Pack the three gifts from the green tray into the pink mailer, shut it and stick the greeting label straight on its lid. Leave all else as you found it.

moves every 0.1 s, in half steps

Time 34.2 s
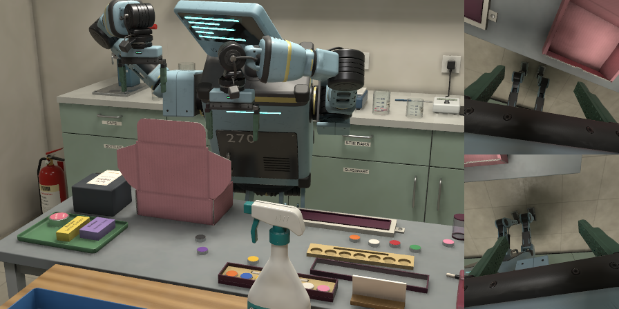C518 R431595686500600500401500517110e394556752 L496615631499600500402499518110e571573645

hold
E510501
E536503
E568505
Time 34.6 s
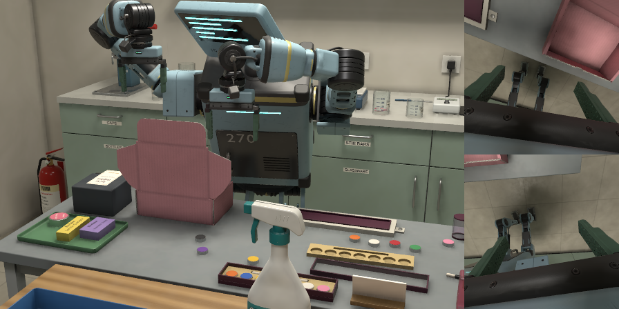C518 R431595686500600500401500517110e394556752 L496615631499600500402499518110e572573645

E593507
E599508
E582507
hold
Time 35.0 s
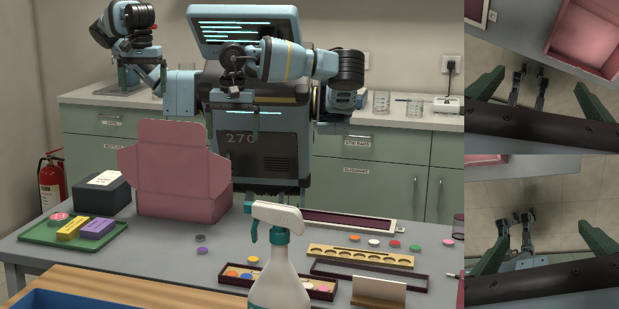C518 R431595686500600500401500517110e394556752 L496615631499600500402499518110e572573645

hold
hold
hold
hold
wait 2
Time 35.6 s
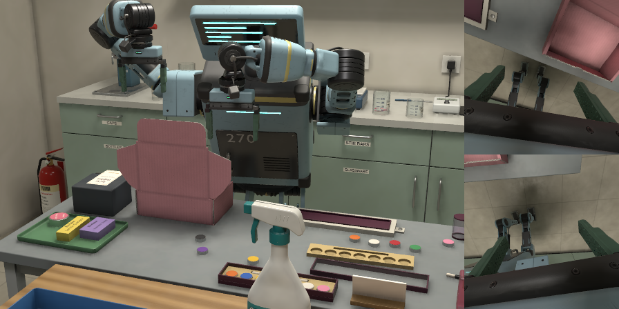C518 R431595686500600500401500517110e394556752 L496615631499600500402499518110e572573645

L528498497495512507460
L558494494489524516500
L574492491487528521500
L572492493487528519500
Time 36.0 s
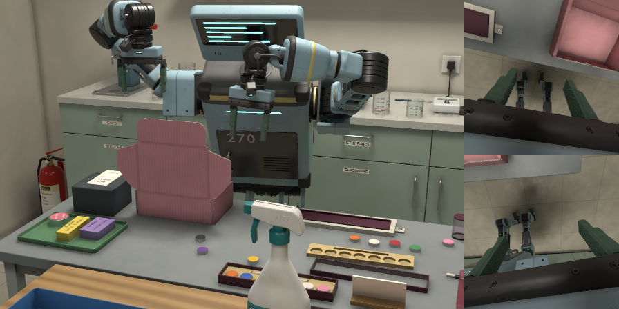C518 R431595686500600500401500517110e394556752 L508614630487599493406490534070e587575644

L568492494487528519500e599518511
L566492494487528519500e600522517
L568492494487528519500e599530521
L570492494489528518500
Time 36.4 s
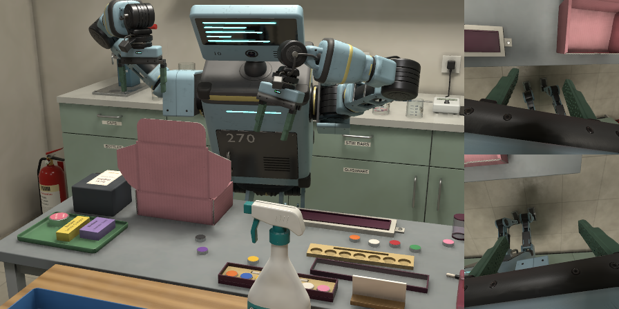C518 R431595686500600500401500517110e394556752 L523612629472595487418483554070e609580647

L570492494489528518500
L568492494487528519500
L568492496487528519500
L568490496487528519500
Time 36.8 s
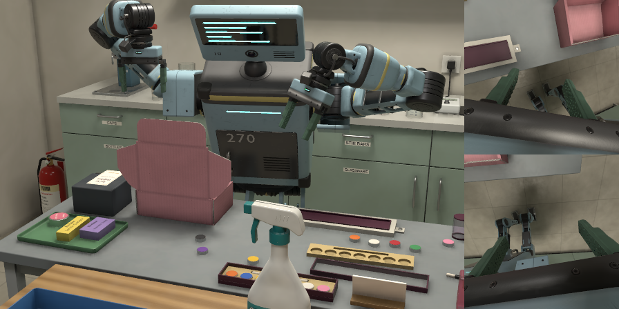C518 R431595686500600500401500517110e394556752 L538610628456589486434478572070e628590655

L568490496487528519500
L568492496487528519500e567536557
L569492498489528518500
L565490499489526516500
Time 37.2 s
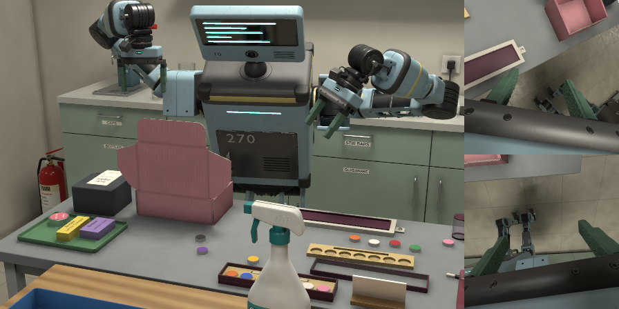C518 R431595686500600500401500517110e394556752 L553608627441580488453478585070e643598666

L540494499492516510500
hold
L498500498500502500500
L498500498
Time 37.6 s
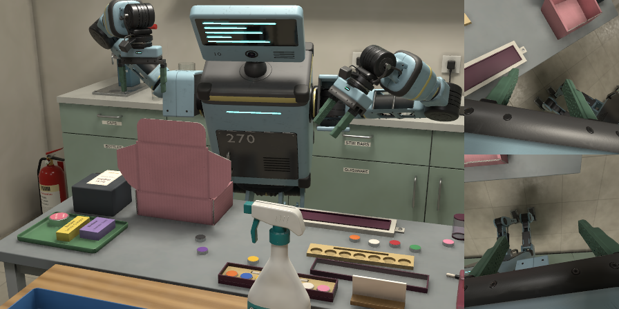C518 R431595686500600500401500517110e394556752 L556607627439578489458479588070e646601670

hold
B501500499
B509500492
B524500480
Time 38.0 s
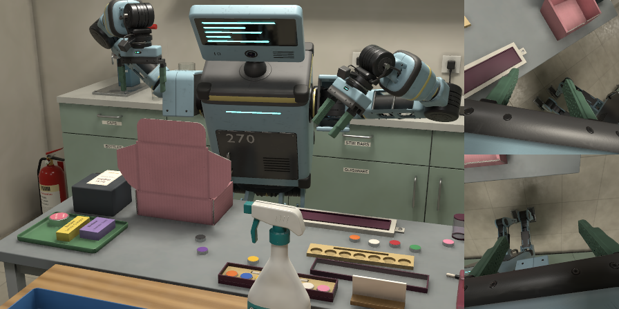C518 R430595686500600500402500518110e394556752 L554607625438578490459479589070e645601668

B539499468
B549498461
B549498460
B541499466
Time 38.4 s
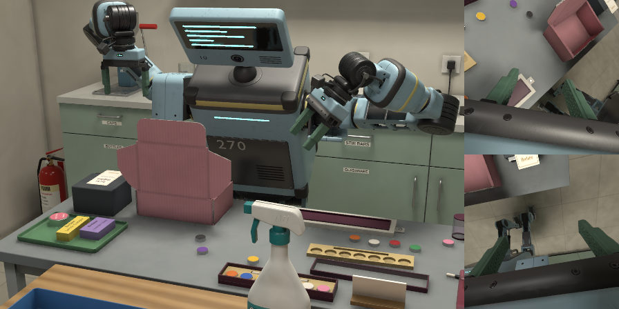C518 R418595675500600501404500529110e391556747 L535608601438578498470479593070e632601637

B526499478
hold
hold
hold
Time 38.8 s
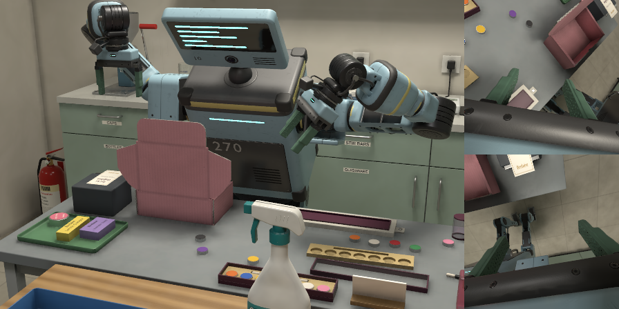C518 R416595675500600500405500532110e389556745 L531607597438578499472479594070e626601626

hold
hold
hold
hold
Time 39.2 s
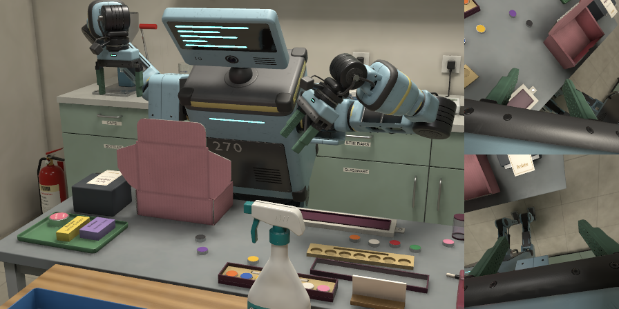C518 R416595675500600500405500532110e389556745 L531607597438578499472479594070e626601627

R477522531500500500460
R453544560500500500460
R442554573500500500460
R446552571500500500473
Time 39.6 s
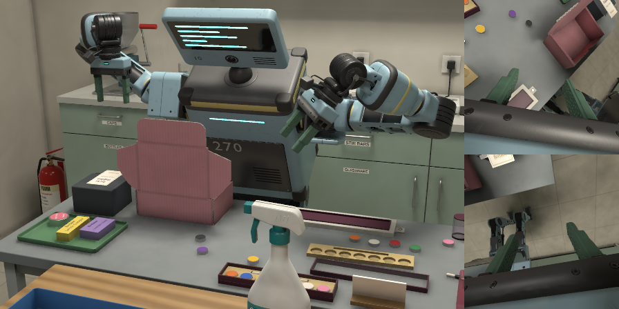C518 R407604687501600500405501532069e381571753 L530607597438578499472479594070e626601626

R461540553
R476528534
R481520525e482556504
R479518526e498536520
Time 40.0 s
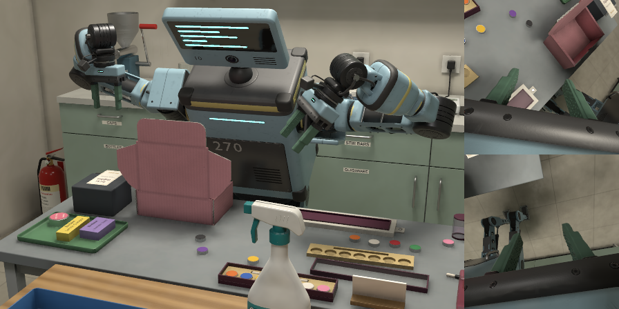C518 R401610694500600500405500531063e373591755 L531607597438578499472479594070e626601627

R479518526e510520535
R478522529e521512548
R475528532e535502566
R471532533e551486576
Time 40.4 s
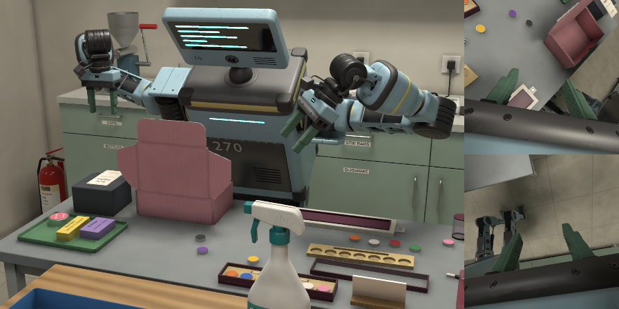C518 R397614699500600500405500531063e377594766 L531608597438578499472479594070e626601627

R469534532500502500500e559478575
R472540503e542468543
R475548464e514456497
R487542431e475468451
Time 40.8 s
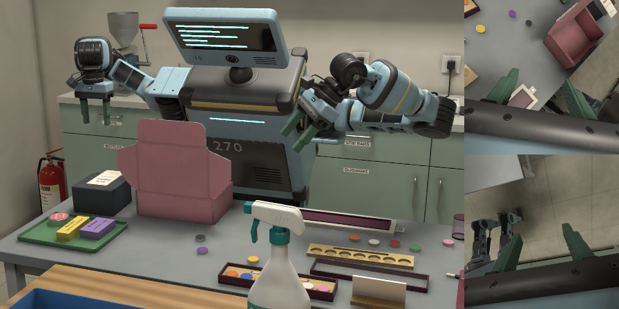C518 R391624698501600500405500532063e385587774 L531607597438578499472479594070e626601627

R503526415501500502500e444498416
R510514418
R509508434
R507506447
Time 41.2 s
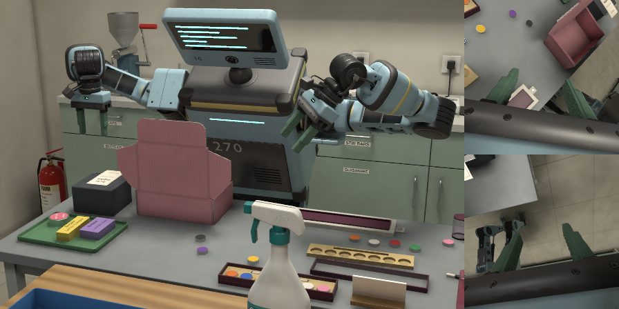C518 R392627682500600501405500532063e374589757 L530607597438578499472479594070e626601626

R508508451e494466458
R510508444e515422463
R512508430e522408446
R513510420
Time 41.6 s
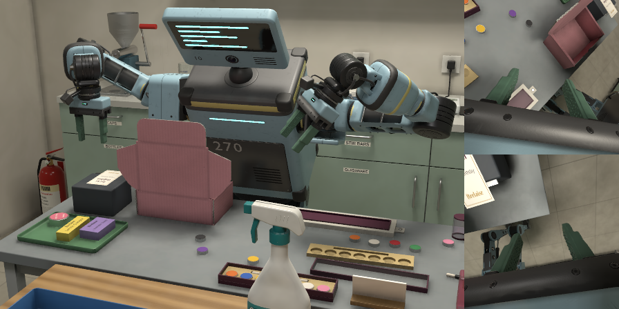C518 R394629672500600501405500532063e375576746 L531607597438578499472479594070e626601626

R513512409
R513514402
R511514397
R509512396
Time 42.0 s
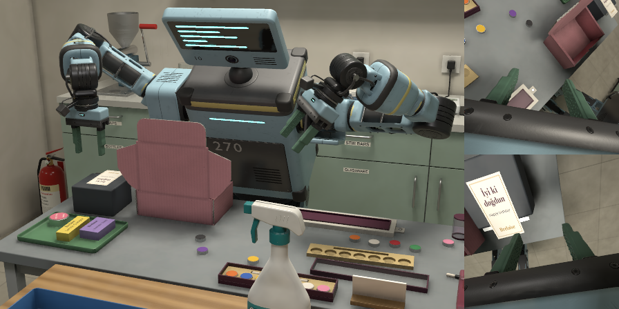C518 R397632649500600501405500532063e380563725 L531607597438578499472479594070e626601626

R500510394
R490508396e512506405
R480504399e497532412
R472502400498500501500e496542415
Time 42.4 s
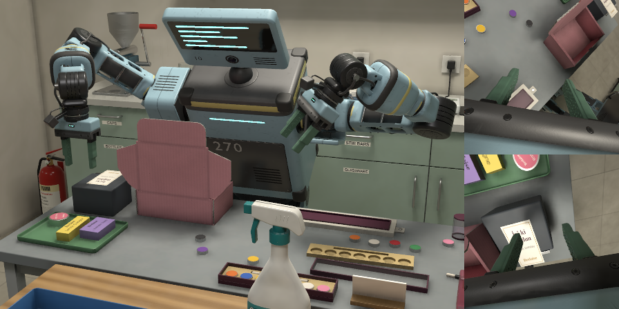C518 R394633627500600501405500533063e382564703 L531607597438578499472479594070e626601626

R468506401e501548415
R467514403e505556416
R466524406e511560416
R468530412e517560420
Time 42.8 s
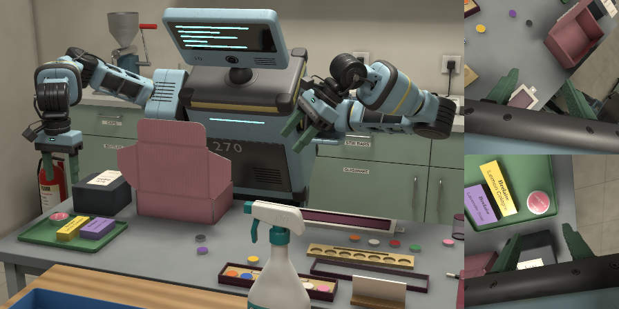C518 R387637606500600501405500532063e384576685 L531607597438578499472479594070e626601626

R479524444e514538449
Re503516484
R497498499
hold
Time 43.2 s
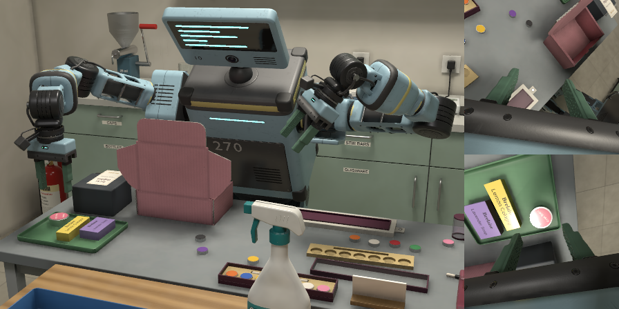C518 R386640601500600500405500532063e385581678 L531607597438578499472479594070e626601626

R500504500
R502534499
R502570499
R500578500
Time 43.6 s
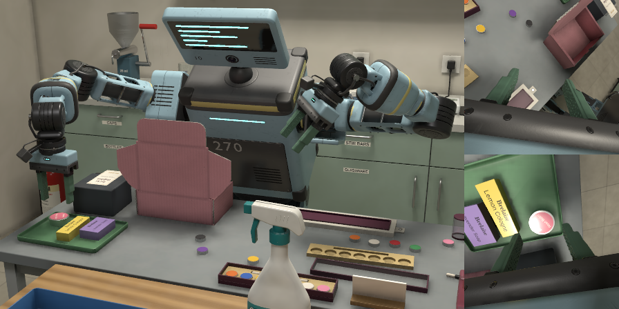C518 R386649601500600500405500532063e384584678 L531607597438578499472479594070e626601627

R500564500498500501500
R500546500
R500530500
R500516500
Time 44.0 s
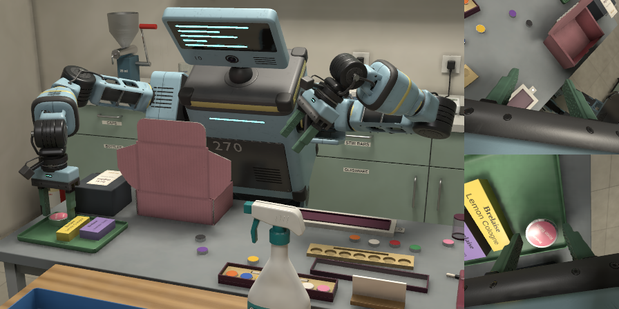C518 R386658601500600499405500532063e383588677 L531607597438578499472479594070e626601627

R500506500
hold
R500500500500500500495
hold
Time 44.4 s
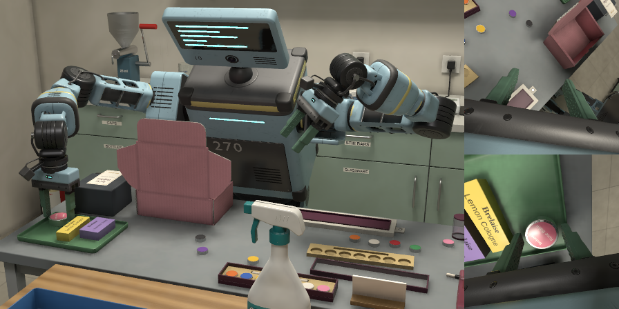C518 R386659601500600499405500532060e383588677 L531607597438578499472479594070e626601627

R500500500500500500495
hold
R500498500500500500495
hold
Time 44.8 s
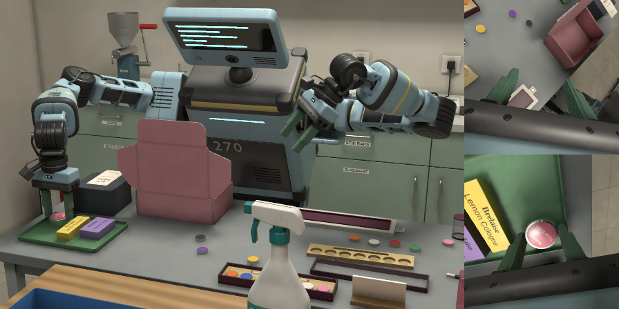C518 R386658601500600499405500533050e383588677 L531607597438578499472479594070e626601626

R500500500500500500495
hold
R500500500500500500495
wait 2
R503464501
R505426502
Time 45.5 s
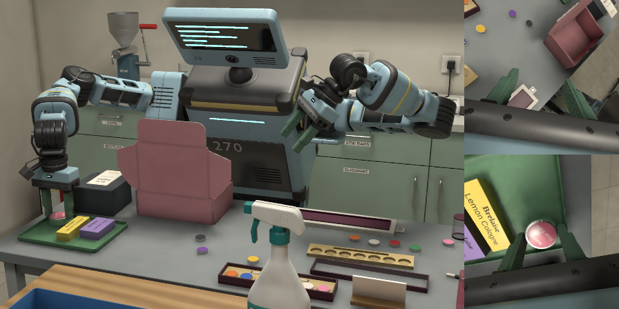C518 R386656601500600500405500533050e383587677 L530608597438578499472479594070e626601627

R520406508
R533410516
R544412523
R550418534501500497500
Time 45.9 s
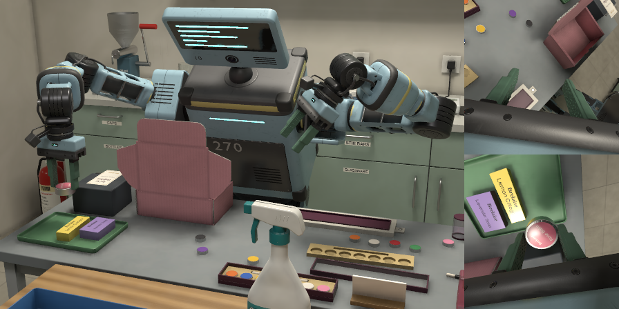C518 R392636604499600499405500532050e385577681 L531607597438578499472479594070e626601627

R554432551
R552448571
R546470586
R541488594e471496569
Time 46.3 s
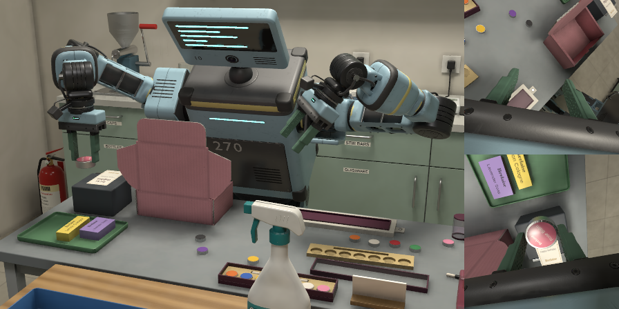C518 R403625618500600499405500532050e382570693 L531607597438578499472479594070e626601627

R542504593502500499500
R548514591
R556522584
R563528580
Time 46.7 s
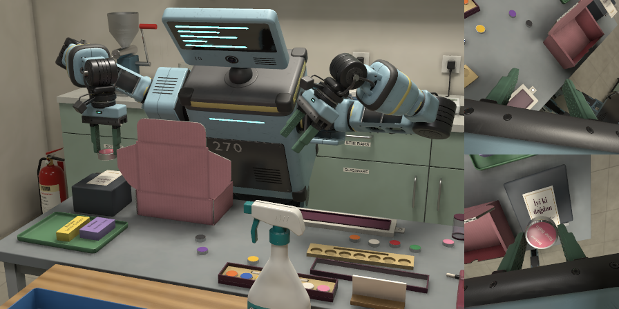C518 R414627638500600499405500532050e377571706 L531607597438578499472479594070e626601626

R569534572502500499500
R566534562e497502510
R543522538
R515508514
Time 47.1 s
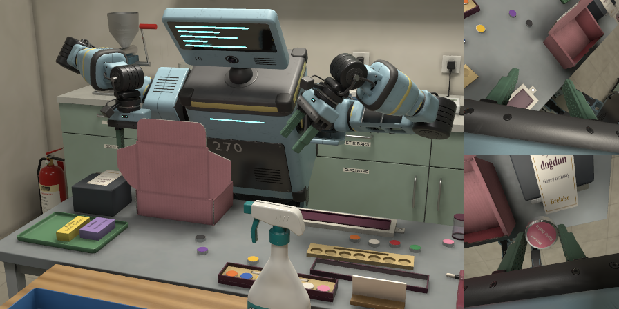C518 R426633650500600500405500532050e377571709 L531607597438578499472479594070e626601626

hold
hold
B500501500
B501506500
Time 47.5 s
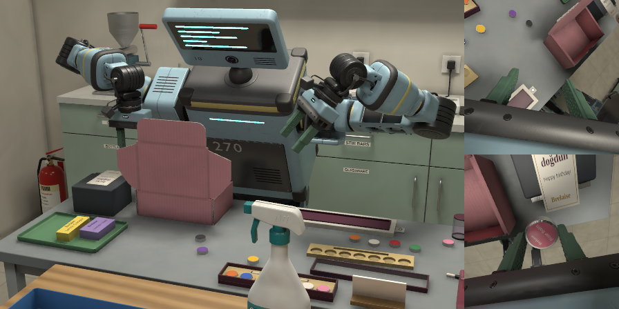C518 R426633651500600500405500532050e377571709 L531607597438578499472479594070e626601626

B502512500
B503518500
B504523500
B505528499
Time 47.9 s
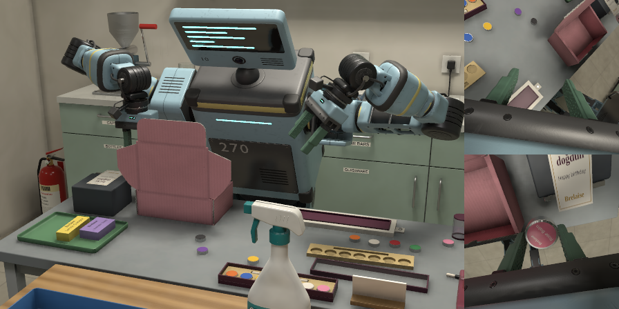C518 R432633647500600500405500532050e383571706 L537607594438578499472479594070e633601623

B506532499
B506534499
B506535500
B507535500
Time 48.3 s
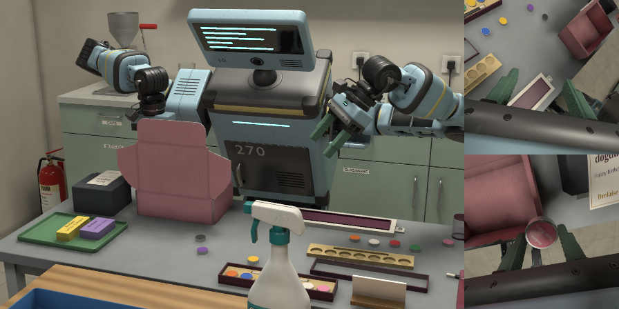C518 R445633640500600500405500532050e396571699 L549607587438578499472479594070e645601616

B507535499
B506533499
B505529500
B504524500
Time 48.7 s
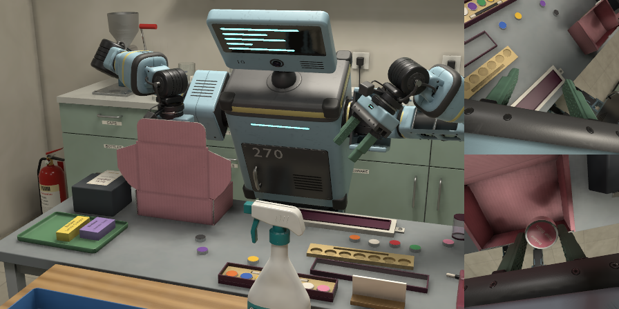C518 R458633633500600500405500533050e408571692 L562608579438578499472479594070e658601608

B503520499
B503514499
B502508500
hold
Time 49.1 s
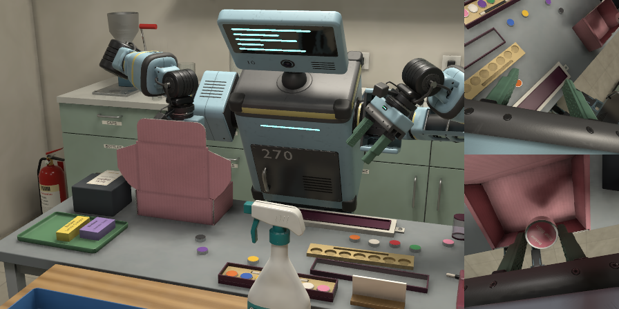C518 R464633630500600500406500533050e414571689 L568608576438578499472479594070e663601605

hold
hold
hold
hold
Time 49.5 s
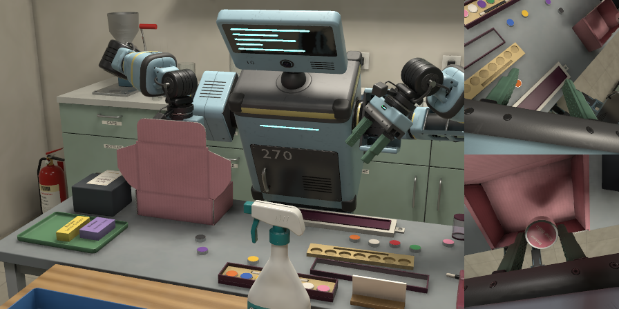C518 R463633630500600500406500533050e414571689 L567607576438578499472479594070e663601605

R506538498
R509576497
R509590497
R508580497
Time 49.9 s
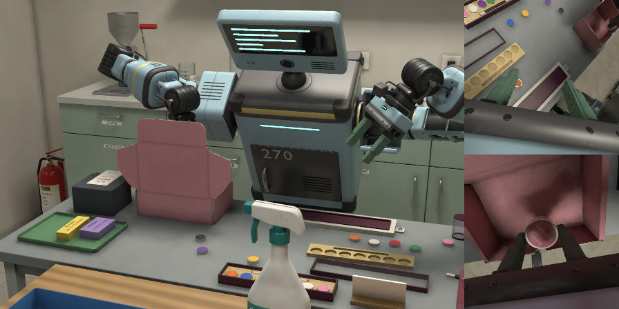C518 R465643630500600500406500533050e413573685 L567607576438578499472479594070e663601605

R504568499e495524474
R502556499e497522478
R500540500498500501500e497516486
R500524500
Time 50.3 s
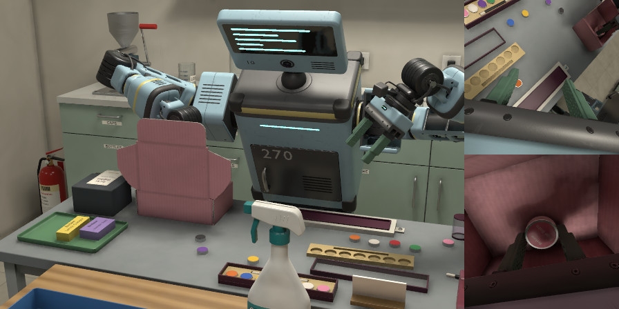C518 R465658630500600500405500533050e413577680 L567608576438578499472479594070e663601605

R500510500
R500508500500500500510
R500508500502500499507
hold
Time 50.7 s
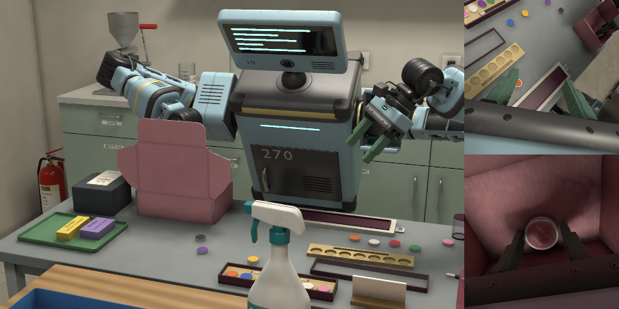C518 R465659630500600500405500532060e413578679 L567607576438578499472479594070e663601605

hold
R500492500
R500454500
R498412501500500500503
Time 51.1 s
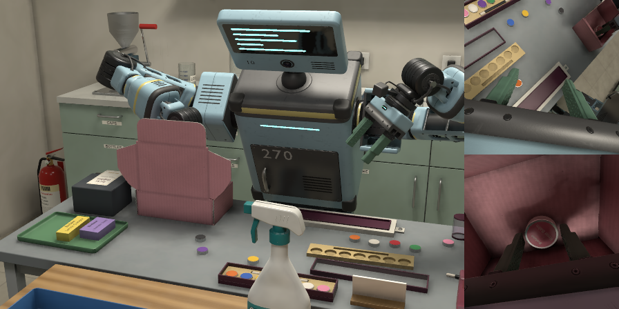C518 R465658630500600500405500533057e413577681 L567607576438578499472479594070e663601605

R494392502
R485394505e502478542
R459408510500500500500e489498553
R433422515498500501500e481516562
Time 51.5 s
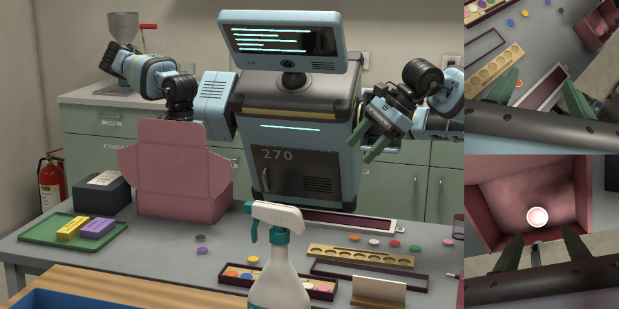C518 R461634630500600499405500533060e413572691 L568607576438578499472479594070e663601605

R417430518
R414434519498500501500
R412436516499500503500
R412438509499500503500
